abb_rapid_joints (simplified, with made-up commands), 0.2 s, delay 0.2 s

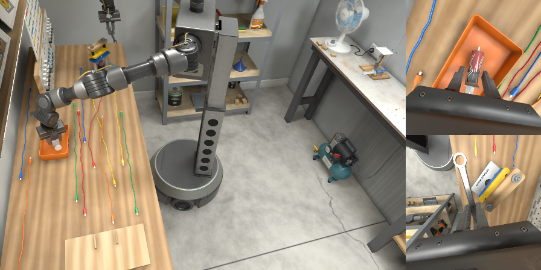R joints 114 28 -115 104 -72 17 47, 527 -224 1112, 0 0 -100, 89 45 0, 13. L joints 83 33 -126 45 -43 29 -117, 658 438 886, 13 -18 -97, -80 -60 0, 40. Torso joints 839. Base. Camera 42 1392 2050, -6 -68 -73, -99 -4 12
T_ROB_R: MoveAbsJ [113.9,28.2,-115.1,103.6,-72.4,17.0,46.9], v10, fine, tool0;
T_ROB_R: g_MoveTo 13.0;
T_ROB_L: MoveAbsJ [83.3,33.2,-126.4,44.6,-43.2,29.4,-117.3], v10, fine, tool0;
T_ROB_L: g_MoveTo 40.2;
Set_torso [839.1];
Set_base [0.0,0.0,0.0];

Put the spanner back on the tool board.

T_ROB_R: g_MoveTo 7.0;
T_ROB_L: MoveAbsJ [91.2,37.4,-126.0,53.6,-48.6,27.3,-116.9], v200, fine, tool0;
Set_base [0.1,0.0,0.0];
